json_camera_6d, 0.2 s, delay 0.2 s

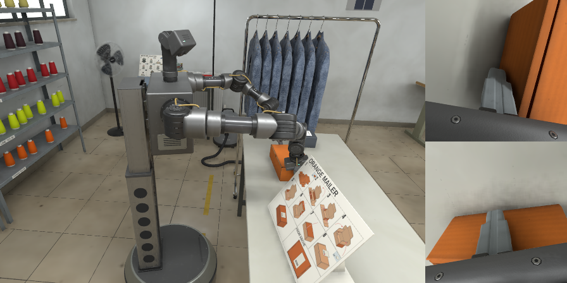R 425 179 1336, 19 79 59, -98 15 12, 0. L 419 53 1589, 30 92 26, 2 27 -96, 0. Base. Camera 795, 2 -89 -45
{"right": {"position": [0.425, 0.179, 1.336], "rotation": [-0.006, 0.597, -0.802, -0.982, 0.149, 0.118], "gripper": 0.000}, "left": {"position": [0.419, 0.053, 1.589], "rotation": [0.954, -0.292, -0.064, 0.016, 0.265, -0.964], "gripper": 0.000}, "base": [0.000, 0.000, 0.000]}

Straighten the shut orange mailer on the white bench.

{"right": {"position": [0.434, 0.176, 1.342], "rotation": [-0.148, 0.598, -0.788, -0.966, 0.083, 0.244], "gripper": 0.000}, "left": {"position": [0.471, 0.054, 1.587], "rotation": [0.953, -0.228, -0.201, -0.142, 0.251, -0.957], "gripper": 0.000}, "base": [0.000, 0.000, 0.000]}
